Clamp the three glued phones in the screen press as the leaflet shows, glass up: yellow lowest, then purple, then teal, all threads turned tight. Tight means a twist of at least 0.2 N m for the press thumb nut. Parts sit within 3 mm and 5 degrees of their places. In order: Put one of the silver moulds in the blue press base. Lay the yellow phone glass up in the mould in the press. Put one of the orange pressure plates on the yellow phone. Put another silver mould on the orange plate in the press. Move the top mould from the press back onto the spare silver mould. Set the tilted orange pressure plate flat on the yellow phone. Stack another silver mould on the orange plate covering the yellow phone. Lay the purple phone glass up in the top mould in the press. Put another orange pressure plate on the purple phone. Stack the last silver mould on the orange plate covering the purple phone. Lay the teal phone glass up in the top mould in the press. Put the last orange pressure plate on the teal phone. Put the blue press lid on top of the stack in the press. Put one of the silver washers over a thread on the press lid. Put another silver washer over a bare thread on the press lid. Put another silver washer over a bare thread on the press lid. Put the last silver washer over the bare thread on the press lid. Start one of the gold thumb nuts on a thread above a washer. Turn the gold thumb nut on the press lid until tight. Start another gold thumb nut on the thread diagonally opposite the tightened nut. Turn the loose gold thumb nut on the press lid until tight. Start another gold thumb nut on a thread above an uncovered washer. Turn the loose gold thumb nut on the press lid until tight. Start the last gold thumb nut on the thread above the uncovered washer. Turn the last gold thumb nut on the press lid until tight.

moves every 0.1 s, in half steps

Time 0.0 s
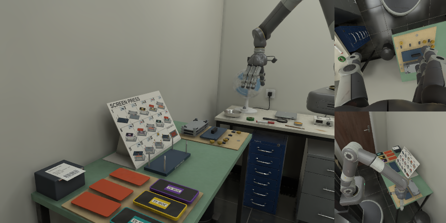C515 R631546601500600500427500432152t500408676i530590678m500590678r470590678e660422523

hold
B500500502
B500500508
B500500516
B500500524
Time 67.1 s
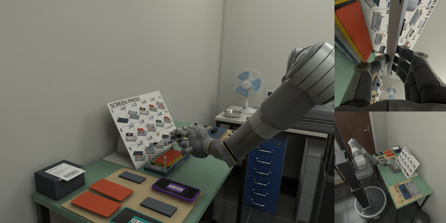C515 R514593495445514583486401508000t500488676i530509678m500510677r470509679e575512374

R496500499501496508500t500517492i500491496m500492497r500488495
R496502499501496508500m500493497r500489495
R496506499501496508500t500516492
R496508501501496510500t500516493i500492497
R496510499499496510500t500515493
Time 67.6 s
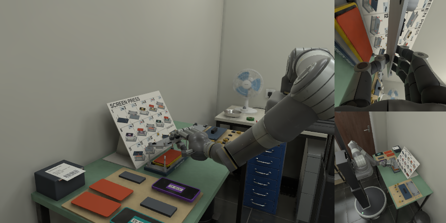C515 R513595495441509580495400507000t500488676i530509678m500510677r470509679e578519373

R498510498
R500510500
R500510502
R500510500
R502510500
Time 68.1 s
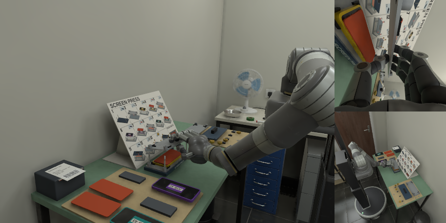C515 R513598495441508580496400507000t500487676i530509678m500509677r470509679e578523373

R502510500
R500510500
R500510500
R500510500
R500510500i500493497m500494498r500490496
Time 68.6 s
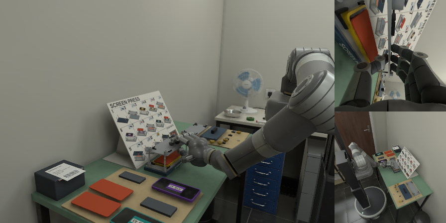C515 R513601495441508580496400507000t500487676i530509678m500509677r470509678e578526373

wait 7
Rt500508497i500497499m500497499r500495498
Rt500501500i500499500m500499500r500499500
Rt500499500i500502500m500502500r500502500
Rt500498500i500503500m500503500r500503500
Rt500497500i500504500m500504500r500504500
Rt500492499i500508500m500508500r500509500
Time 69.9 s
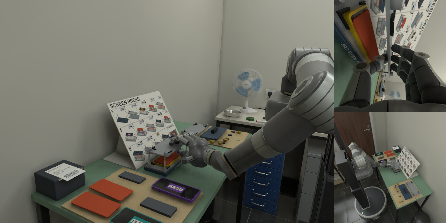C515 R513601495441508580496400507005t500484677i530512678m500512678r470512679e578526373

Rt500484499i500516500m500516500r500516499
Rt500478499i500518500m500522500r500521499
Rt500474500i500520501m500524501r500523500
Rt500472500i500523501m500528500r500527500
Rt500472500i500527501m500528500r500527500
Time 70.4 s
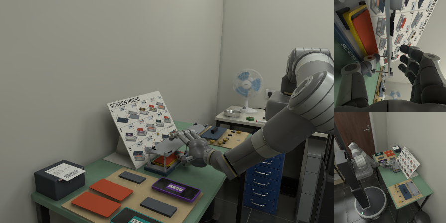C515 R513601495441508580496400507054t500460676i530534679m500537678r470537678e578526373

Rt500476499i500525499m500521499r500522499
Rt500475499m500512500
Rt500473499r500505500
R500512500500500498500t500470498
Rt500468497
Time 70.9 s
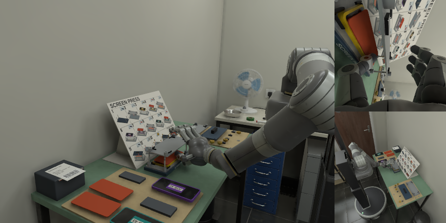C515 R513599495440507580496400506089t500451676i530561678m500563678r470562678e578525373

Rt500465496
Rt500463495
Rt500461494
Rt500460493
Rt500458492
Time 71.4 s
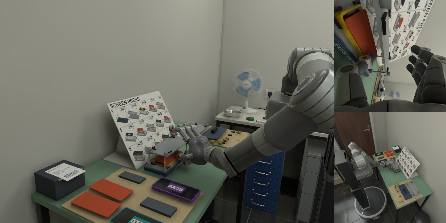C515 R513598495441507580497400506092t500447676i530562678m500563678r470562678e578525373

Rt500456491
Rt500456490
Rt500456490
R504526485
R509526462
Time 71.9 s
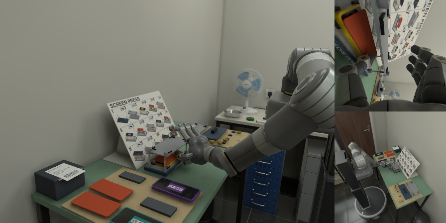C515 R513598495441506580497400506095t500444676i530562678m500563678r470562678e578524373

R511524440e507468493
R511518424e497446496
R507500436493498493500t500470493
R502482459481494481500t500476494e497394505
R501464478474492474500t500503501e490368518
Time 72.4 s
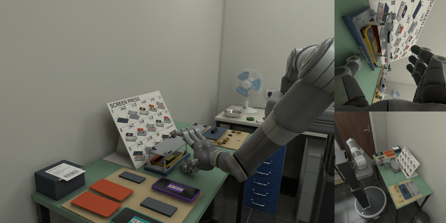C515 R516597479440516578489401512129t500411670i530562678m500563678r470562678e579506372

R501460492472492472500t500514504e485360533
R500464500473492470500t500523506e475360552
R501470504474492472500t500519504e468364569
R499474504474492474500
R495476505474492472500
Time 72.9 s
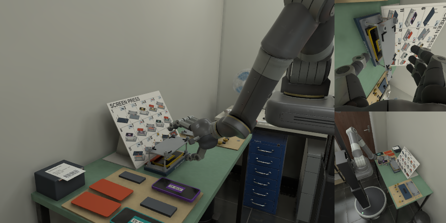C515 R516589478444551565461414534107t500432676i530562678m500563678r470562678e573468388

R491478509474490472500t500503500
R488480514474490472500
R485486518471490468500
R479490523469490466500
R477494526469492466500
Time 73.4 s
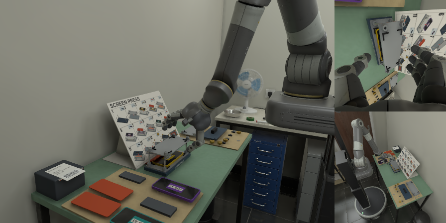C515 R513585482458580543435441548104t500435676i530562678m500563678r470562678e568439422

R479496525469492468500
R481498523471492470500
R481500525474492472500
R480502527472490472500e472502583
R474506532469490468500e459518579
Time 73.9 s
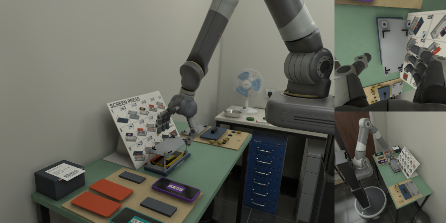C515 R508585488482597517419476553104t500435676i530562678m500563678r470562678e563433448

R475512536471492470500
R479516539481494479500
R485516533488498490500
hold
R499502504
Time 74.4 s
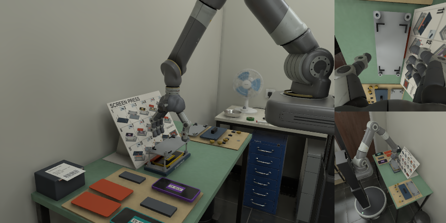C515 R504588496499600501414498551104t500435676i530562678m500563678r470562678e554440461

hold
hold
hold
hold
hold
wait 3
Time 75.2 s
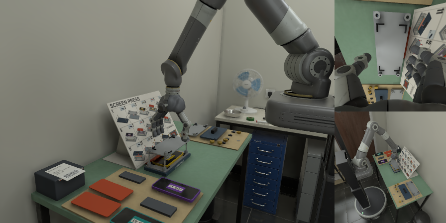C515 R504588496498600501414498552104t500435676i530562678m500563678r470562678e554440461

hold
R498514500
R498526500500498500500
R498530502
R498530502
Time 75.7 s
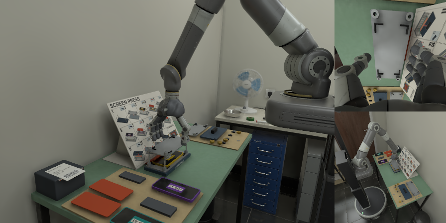C515 R504593496498600501414498551104t500435676i530562678m500563678r470562678e551443462

R500526500
R500520500
R502518500
R500514502
R500510500
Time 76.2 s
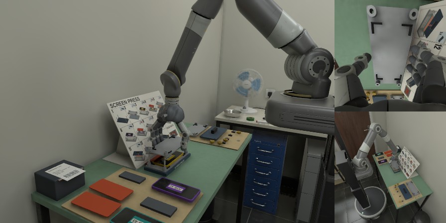C515 R503599497498600501414498551104t500435676i530562678m500563678r470562678e548446464

R500506500
hold
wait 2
Rt500508500i500491500m500492500r500492500
Rt500512500i500489500m500489500r500489500
Ri500495500m500489500r500490500
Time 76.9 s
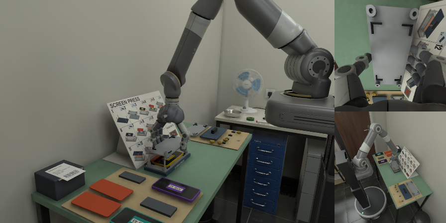C515 R503599496498600501414498551097t500438676i530558678m500559678r470558678e547447464

Rt500498500i500499500m500501500r500501500
Rt500505501i500496500m500499500r500498500
Rt500513500i500492500m500495500r500494500
Rt500519500i500490500m500491500r500491500
hold
R500502500t500519499i500488500m500489500r500488500
hold
R500500500r500489499
R500496500m500490499
R500492500
R500486500
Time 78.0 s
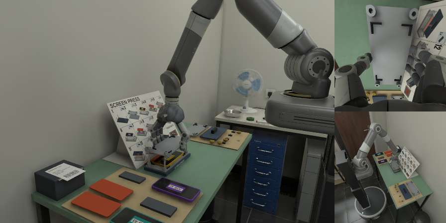C515 R503599496498600501414498551093t500440676i530556678m500556678r470555678e548446464

R500480500
R500472500
R500472500
hold
hold
